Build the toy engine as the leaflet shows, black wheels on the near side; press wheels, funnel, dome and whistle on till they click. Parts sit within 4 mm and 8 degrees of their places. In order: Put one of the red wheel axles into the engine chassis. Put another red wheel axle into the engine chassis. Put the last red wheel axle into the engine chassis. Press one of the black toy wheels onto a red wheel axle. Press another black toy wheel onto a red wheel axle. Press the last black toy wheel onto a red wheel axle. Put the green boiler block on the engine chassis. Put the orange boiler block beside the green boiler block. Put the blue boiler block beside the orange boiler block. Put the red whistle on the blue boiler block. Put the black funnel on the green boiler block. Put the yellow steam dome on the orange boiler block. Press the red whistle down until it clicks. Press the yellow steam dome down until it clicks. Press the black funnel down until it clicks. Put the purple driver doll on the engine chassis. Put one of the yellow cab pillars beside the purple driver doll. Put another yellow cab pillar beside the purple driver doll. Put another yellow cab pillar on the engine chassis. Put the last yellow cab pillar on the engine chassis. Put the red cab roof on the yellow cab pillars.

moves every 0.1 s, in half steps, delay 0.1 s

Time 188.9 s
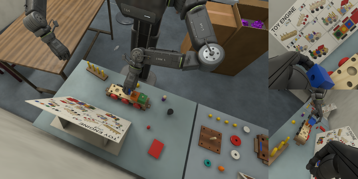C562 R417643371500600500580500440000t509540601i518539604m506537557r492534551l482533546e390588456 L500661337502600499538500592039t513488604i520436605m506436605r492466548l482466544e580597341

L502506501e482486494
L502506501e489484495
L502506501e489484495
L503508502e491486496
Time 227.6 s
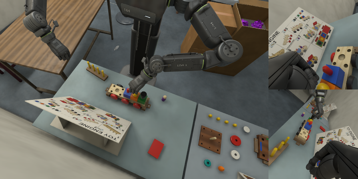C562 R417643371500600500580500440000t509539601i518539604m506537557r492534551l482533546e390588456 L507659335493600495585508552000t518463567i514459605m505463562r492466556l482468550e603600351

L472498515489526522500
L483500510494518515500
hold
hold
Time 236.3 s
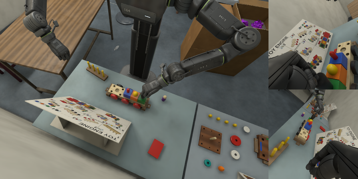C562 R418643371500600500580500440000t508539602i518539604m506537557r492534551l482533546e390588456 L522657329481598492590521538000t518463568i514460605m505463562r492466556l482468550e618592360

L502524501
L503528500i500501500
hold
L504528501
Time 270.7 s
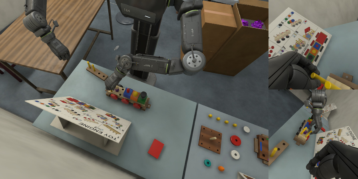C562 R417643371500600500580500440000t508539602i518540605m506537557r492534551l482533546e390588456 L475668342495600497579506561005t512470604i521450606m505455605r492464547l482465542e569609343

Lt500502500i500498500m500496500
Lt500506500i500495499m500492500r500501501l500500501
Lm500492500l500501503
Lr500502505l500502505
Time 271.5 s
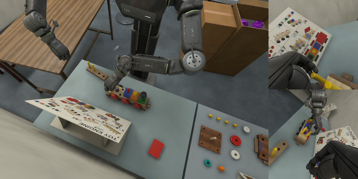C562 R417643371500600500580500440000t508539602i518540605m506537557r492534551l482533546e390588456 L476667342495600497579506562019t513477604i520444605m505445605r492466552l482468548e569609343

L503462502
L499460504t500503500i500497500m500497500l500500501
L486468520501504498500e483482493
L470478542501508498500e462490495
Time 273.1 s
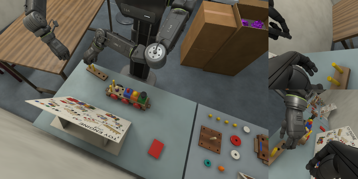C562 R417643371500600500580500440000t508538601i518539604m506537557r492534551l482533546e390588456 L443663383500600500592500540025t513479604i520441605m505441605r492467555l482467550e531611352

L497526508e502536518
Rt502501501 Le503520510
Ri500502501 L502502501
hold
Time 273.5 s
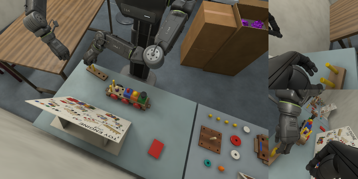C562 R417643371500600500580500440000t508538602i518538604m506537557r492534551l482533546e390588456 L442668385500600500592500539025t513479604i520441605m505441605r492467555l482467550e530617356

hold
Rt502500500m500500501l501500501 L503498502
L503500502
L503512502e504518508
Rt502500500m500500499 L502524501e509536519
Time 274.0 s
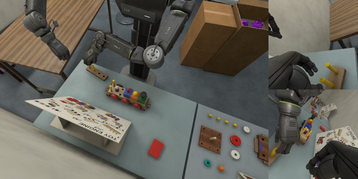C562 R417643371500600500580500440000t508539602i518540605m506537558r492534551l482533547e390588456 L442668385500600500592500539025t513479604i520441605m505441605r492467555l482467550e530617356

Rm500500499 L500532503e511548525
Rl500500499 L500534503e514548529
L502532504e510542527
L503526502e509532521
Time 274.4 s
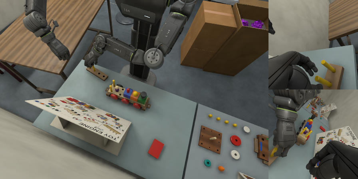C562 R417643371500600500580500440000t508539602i518540605m506537557r492534551l482533546e390588456 L442674385501600500592499539025t513479604i520441605m505441605r492467555l482467550e532626361

L502516501
L502506501
hold
Lt500498500i500501500m500502500
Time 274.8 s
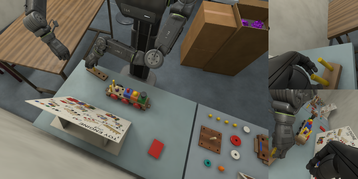C562 R417643371500600500580500440000t508539602i518540605m506537557r492534551l482533546e390588456 L442676385500600500592500539025t513479604i520441605m505441605r492467555l482467550e533628362

Ri499499500 Lt500496500i500504500m500504500
hold
Lt500496500m500504500
Lt500497500i500504500m500504500
Lt500497500m500504500
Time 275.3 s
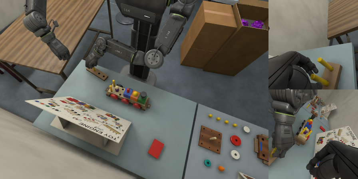C562 R417643371500600500580500440000t508538602i517540605m506537557r492534551l482533546e390588456 L442676385500600500592500539017t513475604i520445605m505446605r492467555l482467550e533628362

Lt500497500i500504500m500504500
Lt500497500i500504500m500504500
Lt500497500i500504500m500504500
Lt500497500i500504500m500504500
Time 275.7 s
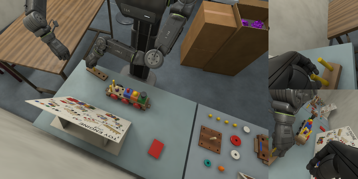C562 R417643371500600500580500440000t508538602i517540605m506537557r492534551l482533546e390588456 L442676385500600500592500539009t513472604i520450605m505451605r492467555l482467550e533628362

Ri501500500 Lt500496500i500504500m500505500
Lt499500500i500501500m501500500
Lt500495498i500501499m500501499
Lt501490497i499503499m500503498r500500498l501500498
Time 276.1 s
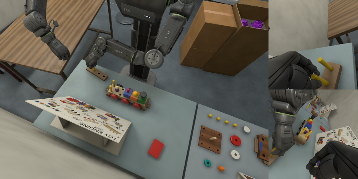C562 R417643371500600500580500440000t508539602i518540605m506537557r492534551l482533546e390588456 L442676385500600500592500539007t513472605i520452605m506453605r492467555l482467550e533628362

Lt501488496i499505498m499505497
L502492501r500500497
L502482501i499507498m500506498l501500498
L502472501m500505498r500500498
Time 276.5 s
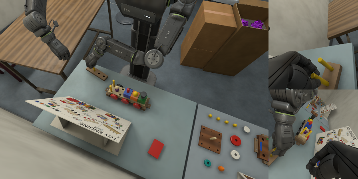C562 R417643371500600500580500440000t509539602i518540605m506537557r492534551l482533546e390588456 L442675385500600500592500539004t513469604i520451605m505454604r492467553l483467548e533628362

L503464500r500500498l500500498
L503456492r500500498l500500498
Ri499499500 L503452478
L505460452t501490497r500500498l500500498
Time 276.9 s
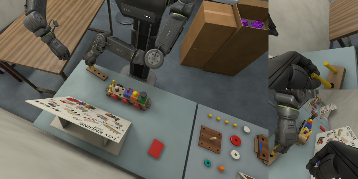C562 R417643371500600500580500440000t509539602i518540605m506537557r492534551l482533546e390588456 L442669384500600500592500539003t513469604i520452606m505454605r492467551l482467546e533626361

L506472426
L519482403500500503500e539472462
L535488395
L554488393i498507497r500499499l500499499
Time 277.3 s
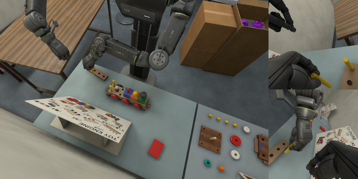C562 R417643371500600500580500440000t508538602i517539604m506537557r492534551l482533546e390588456 L444664368500600500592500539003t513469604i520452606m505454605r492467549l482467544e539621354

L567486398499500502500
L577484405
Rl500500501 L582484409498500503500e588474469
L586484414r499499499l500499499e590470473
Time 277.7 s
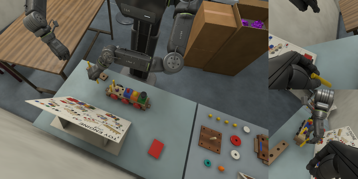C562 R417643371500600500580500440000t508538602i517539604m506537557r492534551l482533546e390588456 L457662350498600500592502539003t513469604i520452605m505454605r492466548l482466543e554617347

Ri500501500 L589484416
L593484424
L595484432499500502500
L592488457m500504498r500499500
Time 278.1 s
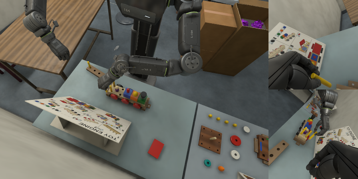C562 R417643371500600500580500440000t508538602i517538604m506537557r492534551l482533547e390588456 L471660337497600499592503539003t513469604i520452605m505454605r491465547l482465543e567613345

Ri501502501 L588494484
L575502509
L558512522500500500500
L538522522
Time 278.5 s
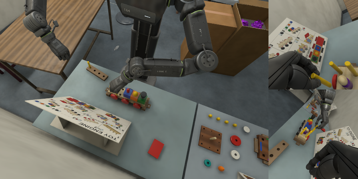C562 R417643371500600500580500440000t508538602i518540605m506537557r492534551l482533547e390588456 L485659334496600498592504539003t513469604i520452605m505454605r491464547l482465543e582610346

L521526515
Ri500499500 L509520509
hold
Rl500500499
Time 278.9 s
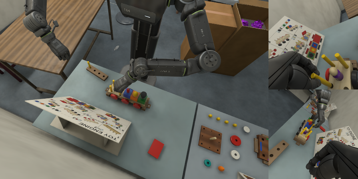C562 R417643371500600500580500440000t509538602i518540605m506537557r492534551l482533547e390588456 L489663337496600499592504539003t513469604i520452605m505454605r491464547l482465543e587612348

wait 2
L503502500
Ri499500500 L503504500
L503506500500500503500
L502506501
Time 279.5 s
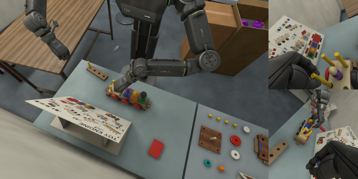C562 R417643371500600500580500440000t509538602i518540605m506537557r492534551l482533546e390588456 L489664336497600499592504539003t513469604i520452605m505454605r491464547l482465543e587612348

L502506501
L503506502
L503508502
L503510502e497498498
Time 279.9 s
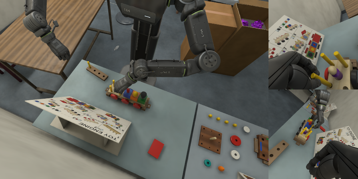C562 R417643371500600500580500440000t508538602i517540605m506537557r492534551l482533546e390588456 L489665336495600499592505539003t513469604i520452605m505454605r491464547l482465543e587613349

L502512501
L502510501
L502506501
hold
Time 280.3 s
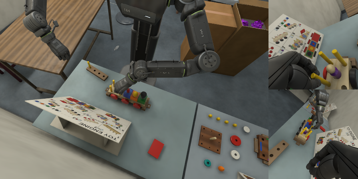C562 R417643371500600500580500440000t508538602i517540605m506537557r492534551l482533546e390588456 L489667336495600499592505539003t513469604i520452605m505454605r491464547l482465543e587613348

hold
L502500501t502489496m500503499
hold
Lt501492497i499506498m500502499
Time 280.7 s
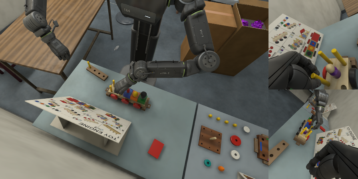C562 R417643371500600500580500440000t508538602i517540605m506537557r492534551l482533546e390588456 L489667336495600499592505539003t513469604i520452605m505454605r491464547l482465543e587613349

Lt500498499i500502499m500501499
Lt500501500i500499500m500500499
Lt500501500m500499500
Lt500502500i499498500m500498500
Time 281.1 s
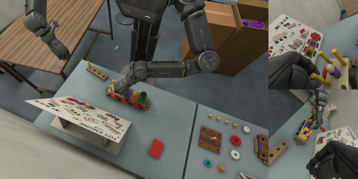C562 R417643371500600500580500440000t508538602i517540605m506537557r492534551l482533546e390588456 L489668336495600499592505539006t513470604i521450605m505453604r491464547l482465543e587613349

Lt500502500i500498500m500497500
Lt500506500i500495500m500492500r500500501l500500501
Ri501499500 Lt500505500r500502503
Lr500501505l500501503
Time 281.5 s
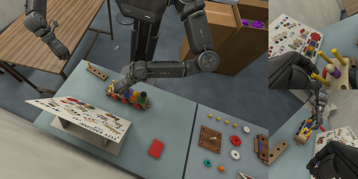C562 R417643371500600500580500440000t508538602i517540605m506537557r492534551l482533546e390588456 L489668336495600499592505539014t513474604i520447605m505448605r491465548l481465543e587613349

Lm500498501r500501503l501502505
L502496501i500499500m500499501r500500502
Ri499500500 L502486501t500501500r500500502l500500502
L502474501m500499500l500500501
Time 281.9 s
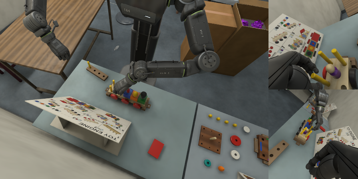C562 R417643371500600500580500440000t509538602i518540605m506537557r492534551l482533546e390588456 L489667336495600499592505539019t513477604i520444605m506444606r491466552l482467548e587613348

L502464501r500500502l500500501
L504460501r500500502
L520456497500504500500l500500501
L539452491500510497500r500500502
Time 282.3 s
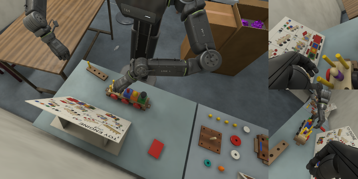C562 R417643371500600500580500440000t509538602i518540605m506537557r492534551l482533546e390588456 L489661336495600499592505539020t513477604i520444605m506444605r491466554l482467549e587611348

L564448482500516497500
L586446475501520498500l501500501
L605450469501524498500
L616456464501524498500
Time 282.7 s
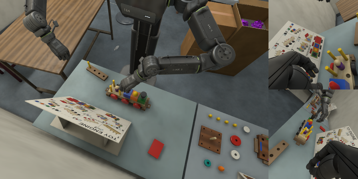C562 R417643371500600500580500440000t509538602i518540605m506537557r492534551l482533546e390588456 L503651332497600499596503527021t513477604i520444605m506444605r492466556l482467550e601601350

L623464462501524498500
L625472461501522498500
L627478463501522498500
L628484461501522498500
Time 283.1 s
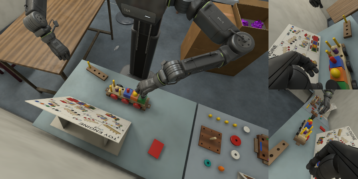C562 R418643371500600500580500440000t509538602i518540605m506537557r492534551l482533546e390588456 L525646325498600500599502513021t513477604i520444605m506444605r492466556l482467550e616593359

L625486461501524498500
L620488462501524498500
L609490467500524497500
L597490471500522497500
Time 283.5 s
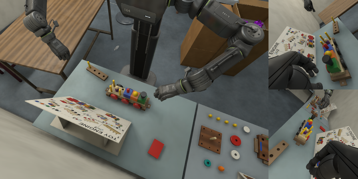C562 R418643371500600500580500440000t509538602i518540605m506537557r492534551l482533546e390588456 L546644318498600500600502499021t513477604i520444605m506444605r492466556l482467550e623590366

L582494477500520497500
L564496482501516498500e503490502
L540498489501512498500
hold
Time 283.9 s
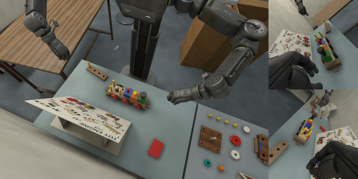C562 R418643371500600500580500440000t509538602i518540605m506537557r492534551l482533546e390588456 L558643314499600501599501489021t513477604i520444605m506444605r492466556l482467550e625589368

hold
L500498503
hold
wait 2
L500500503
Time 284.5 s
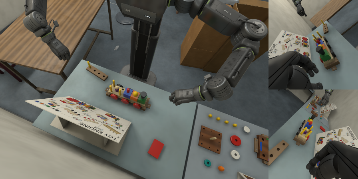C562 R418643371500600500580500440000t508538602i518540605m506537557r492534551l482533546e390588456 L559643314500600501599500487021t513477604i520444605m506444605r492466556l482467550e625588367

hold
Rt501500500
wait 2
B504500500
B514500500
B526499500
Rt502500500 B532499500
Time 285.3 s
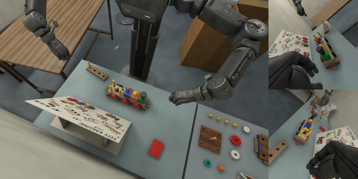C562 R417643370500600500580500440000t508538602i518540605m506537557r492534551l482533546e389588453 L559642313500600500599500487021t513477604i520444605m506444605r492466556l482467550e624588365

B529499500
B517499500
hold
hold
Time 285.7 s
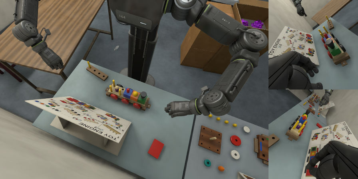C562 R411644356501600501580500440000t508538602i518540605m506537557r492534551l482533546e384588444 L553644299500600502599500487021t513477604i520444605m506444605r492466556l482467550e619588355

hold
hold
hold
Rt502501500
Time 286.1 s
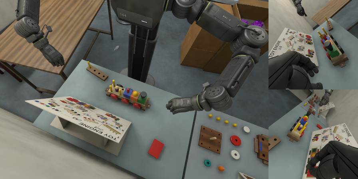C562 R412643360500600500580500440000t508538602i518540605m506537557r492534551l482533546e385588443 L554643303500600500599500487021t513477604i520444605m506444605r492466556l482467550e619588355

hold
hold
hold
Ri500499500
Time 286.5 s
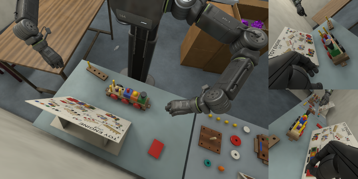C562 R412643359500600500580500440000t508538602i518540605m506537557r492534551l482533546e385588444 L554643302500600501599500487021t513477604i520444605m506444605r492466556l482467550e619588355

hold
hold
Rt502499501i500502501m500500501
Rt500487503i499515503m499499511
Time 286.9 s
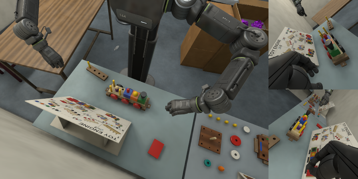C562 R412643359500600500580500440000t508538602i518540605m506537557r492534551l482533546e385588443 L554643302500600501599500487021t513477604i520444605m506444605r492466556l482467550e619588355

Rt499473504i502532503m498507531r500500502l500500501
Rt500458502i505540501m499532545r500499502l500500502
Rt503463499i504537497m500551537r500499503l500500503
Rm501546518
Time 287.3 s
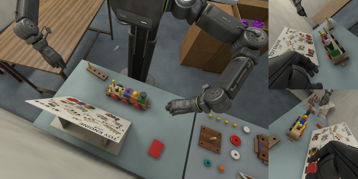C562 R412643359500600500580500440041t508507606i520571608m503551597r492534552l482533547e385588443 L554643302500600501599500487021t513477604i520444605m506444605r492466556l482467550e619588355

Rt503487497i500513497r500500502
Rm501511499r500501502l501500502
Rt501497499
R506504512500496500500t500510501i499494501m500494500
